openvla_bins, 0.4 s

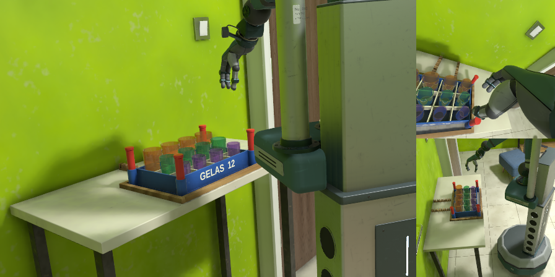R 63 -160 1338, -8 98 17, -34 -19 92, 49, tips 15 14 124, 21 78 125, 4 78 125. Base. Camera 411, -8 -97 -22

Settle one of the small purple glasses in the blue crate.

129 129 134 121 162 166 113 128 127 128 128 128 128 128 129 128 128 128 128
